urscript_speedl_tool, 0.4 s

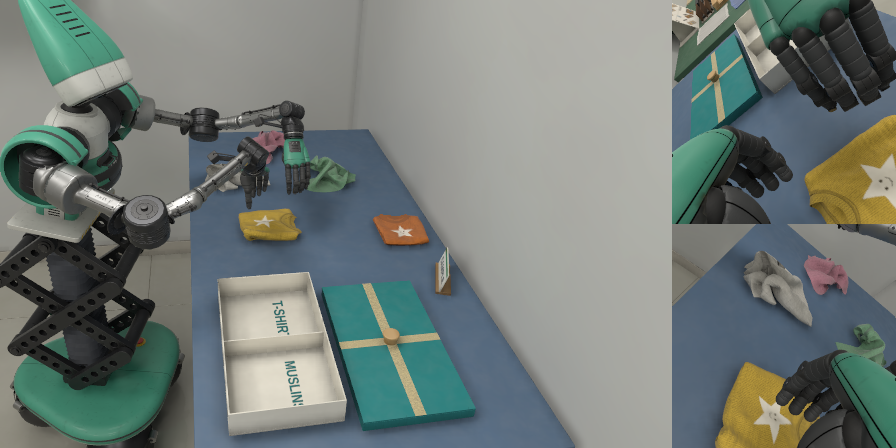R -191 841 1487, 1 100 0, -10 0 100, 49, tips 15 15 124, 21 78 125, 4 78 125, -12 79 121, -28 82 109. L -83 845 1592, 0 100 0, -20 0 98, 49, tips 15 -15 124, 21 -78 125, 4 -79 125, -12 -79 121, -28 -81 110. Base. Camera 990, 4 52 85, 100 -7 0

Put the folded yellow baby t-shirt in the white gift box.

speedl(in_tool([-0.010, 0.030, 0.022, 0.00, 0.00, -0.03]), a=5) # right
rq_move(94) # right
set_thumb([0.000, -0.020, 0.000]) # right
set_index([0.000, 0.021, 0.000]) # right
set_middle([0.000, 0.022, 0.000]) # right
set_ring([0.000, 0.021, 0.000]) # right
set_little([0.002, 0.013, 0.000]) # right
speedl(in_tool([-0.001, -0.001, 0.025, 0.00, 0.00, 0.00]), a=5) # left
rq_move(95) # left
set_thumb([0.000, 0.021, 0.000]) # left
set_index([0.000, -0.022, 0.000]) # left
set_middle([0.000, -0.022, 0.000]) # left
set_ring([0.000, -0.021, 0.000]) # left
set_little([0.002, -0.016, 0.000]) # left
set_base([0.000, 0.000, 0.000])
